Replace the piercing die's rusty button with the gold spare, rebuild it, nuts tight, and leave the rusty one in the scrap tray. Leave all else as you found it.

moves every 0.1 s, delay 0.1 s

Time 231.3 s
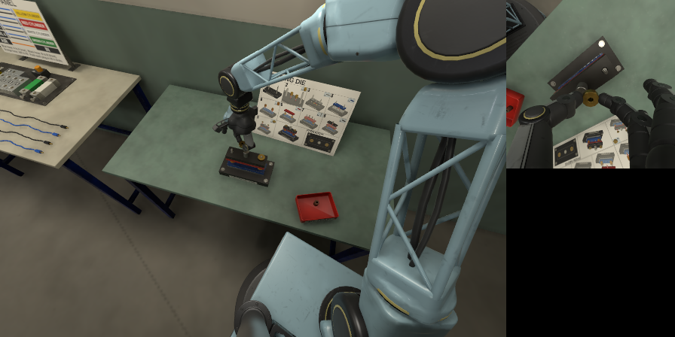C559 R488657375500600500441500581023t500476675i530594676m500522678r470595676e554523308

R479510503500491501500
R491514501
R498510500501499500500
hold
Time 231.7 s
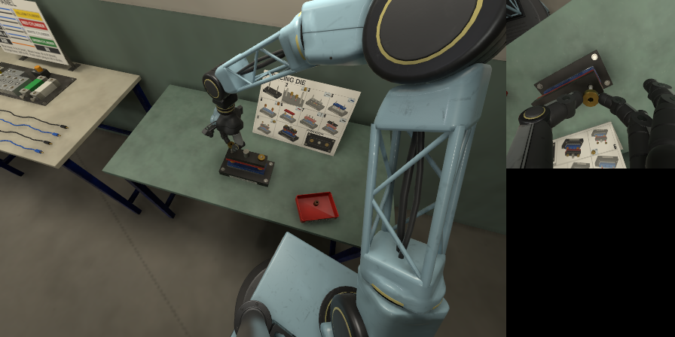C559 R481660376500600499432501573023t500476675i530594676m500522678r470595676e551527312

hold
hold
R501500500
hold
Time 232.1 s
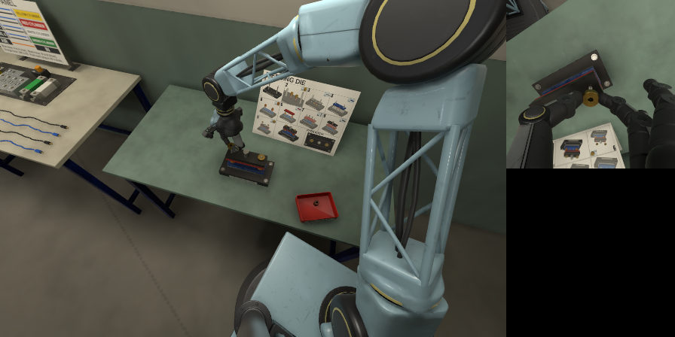C559 R480661376500600500432500573023t500476675i530594676m500522678r470595676e551527312

hold
R500501499
R500505499
R501510499
R501513500
R500514500
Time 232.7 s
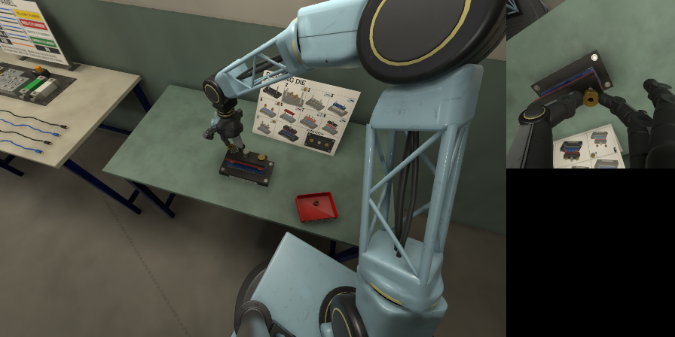C559 R481664376500600500432500573023t500476675i530594676m500522678r470595676e550528314

R500511499
hold
hold
hold
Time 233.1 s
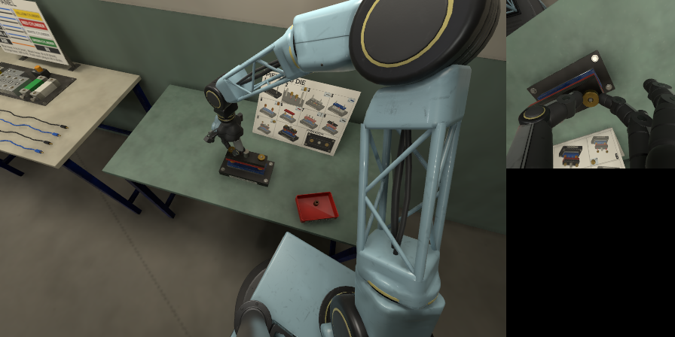C559 R480668376500600500432500573023t500476675i530594676m500522677r470595676e550529315

hold
R501501500500520500500
R501501500500540500500e487496493
R500501500500549500500
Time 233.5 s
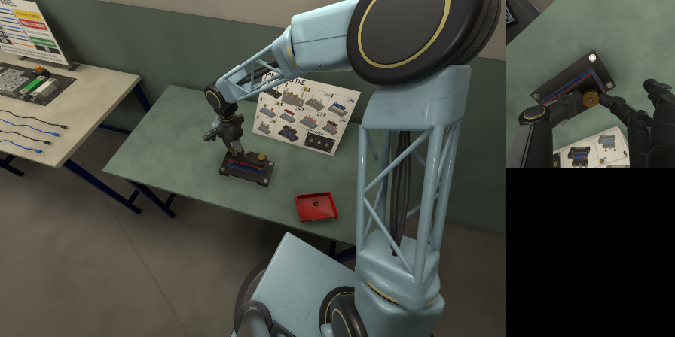C559 R480668376500600500447500585023t500476675i530594676m500522677r470595676e548529314

R500501500499550500500
R500501500499549500500
R500501500500549500500
R501501499500549500500
